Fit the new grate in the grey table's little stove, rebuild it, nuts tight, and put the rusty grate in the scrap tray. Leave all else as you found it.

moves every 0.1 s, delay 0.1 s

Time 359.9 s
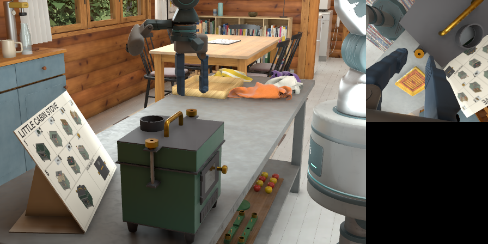C517 R501572550499600500404499473044e582458560

R493498475500442500500
R494501476500441500500
R494500476500441500500
R494500476500441500500
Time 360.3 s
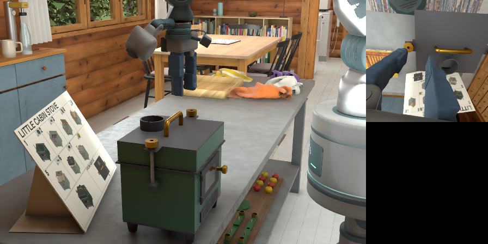C517 R498571540499600501453500412044e580460556

R493500476500441500500
R493501476499442500500
R493501477499442500500
R494501477500441500500
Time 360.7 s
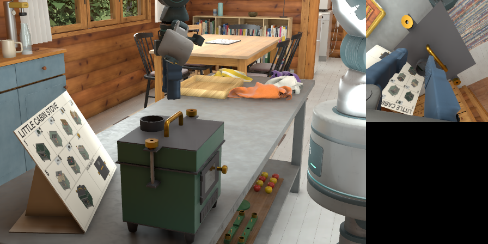C517 R494571530499600500533501405044e577462552

R494501476500441500500
R493500476500441500500
R493500476500442500500
R493500477500441500500
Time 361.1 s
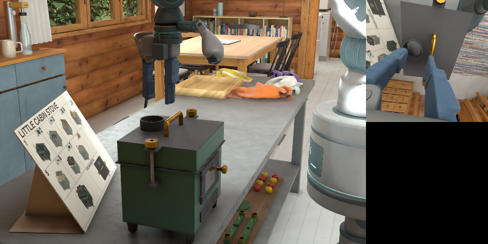C517 R491571520499600500592501460044e574465547

R494501476500441500500
R494501477500441500500
R494500476500442500500
R493500477500442500500
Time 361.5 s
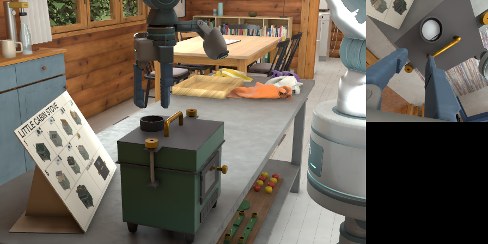C517 R488571510499600500591501541044e571469542

R493500476500441501500
R493501477500441501500
R494501477500443501500
R495506481500452500500
